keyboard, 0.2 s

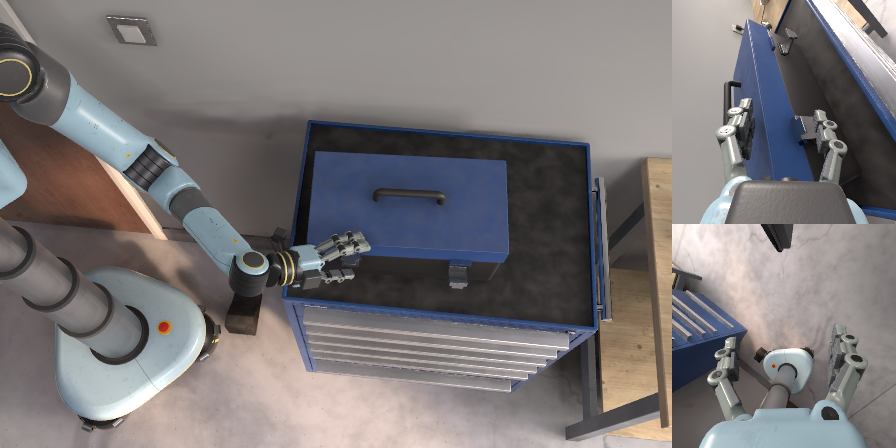R -634 1268 -32, 35 92 -19, -83 22 -51, 104. L 10 1250 458, 86 43 28, -28 85 -44, 75. Camera 2369, -2 92 39, 100 2 0

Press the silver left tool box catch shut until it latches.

L> a1 r2 w4
